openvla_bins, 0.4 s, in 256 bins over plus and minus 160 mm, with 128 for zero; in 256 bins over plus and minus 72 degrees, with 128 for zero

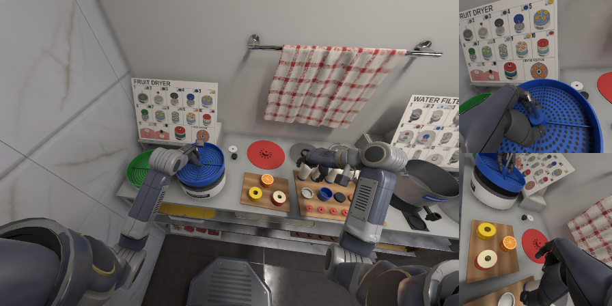R 301 72 601, 4 60 80, -63 -61 48, 46, tips 15 5 125, 15 88 125, 6 43 74, -10 40 66, -22 40 59. L -130 35 676, 38 48 79, 37 71 -61, 23, tips 15 -28 124, 23 -66 125, 7 -67 125, -10 -42 56, -22 -42 51. Base. Head 5 50. Camera 1500, 0 -64 -77

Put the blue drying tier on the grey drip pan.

128 128 128 128 128 128 122 128 128 128 128 128 128 128 128 128 128 128 128 128 128 128 128 142 145 128 128 128 21 128 128 128 128 128 128 128 128 128 128 128 128 128 128 128 128 128 128 128 128
